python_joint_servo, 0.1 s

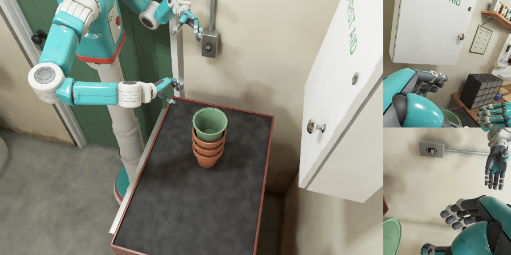R joints -27 78 18 106 -46 38 68, 329 -257 352, 68 11 -72, 12 96 26, 34, tips 10 9 82, 14 53 83, 3 53 83, -8 53 80, -19 55 72. L joints 34 3 -28 110 53 -59 55, 334 -102 457, -19 -94 -28, -96 24 -14, 63, tips 10 8 81, 14 -69 82, 3 -70 83, -8 -70 80, -19 -69 68. Torso joints 718. Camera 470 -858 1015, -9 59 -80, 99 15 0
right.servo_j([-0.464, 1.359, 0.309, 1.849, -0.801, 0.669, 1.187])
right.gripper.move(0.034)
right.move_thumb(0.010, 0.009, 0.082)
right.move_index(0.014, 0.053, 0.083)
right.move_middle(0.003, 0.053, 0.083)
right.move_ring(-0.008, 0.053, 0.080)
right.move_little(-0.019, 0.055, 0.072)
left.servo_j([0.594, 0.048, -0.483, 1.927, 0.916, -1.024, 0.964])
left.gripper.move(0.063)
left.move_thumb(0.010, 0.008, 0.081)
left.move_index(0.014, -0.069, 0.082)
left.move_middle(0.003, -0.070, 0.083)
left.move_ring(-0.008, -0.070, 0.080)
left.move_little(-0.019, -0.069, 0.068)
torso.move(0.718)

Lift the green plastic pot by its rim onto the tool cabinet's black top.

right.servo_j([-0.494, 1.293, 0.284, 1.903, -0.779, 0.470, 1.283])
left.servo_j([0.594, 0.048, -0.483, 1.926, 0.916, -1.023, 0.964])
